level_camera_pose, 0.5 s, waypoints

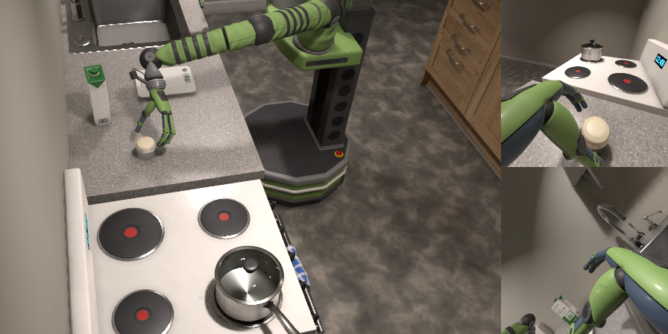R -186 1111 2013, -24 -2 -97, -95 -22 23, 118, tips 15 -28 141, 23 110 144, 6 110 144. L -251 1231 1332, -31 85 -43, -78 4 63, 90, tips 15 13 145, 23 -93 144, 6 -92 144. Camera 2214, 5 71 70, 100 -7 0
R454778753476498403405478523118t500500500i500500500m500500500 L437808583469585457422504563090t500500500i500500500m500500500

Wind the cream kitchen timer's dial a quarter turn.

R454778753477498403405478523118 L434813579469584456422504563057t500487500i500523500m500523500
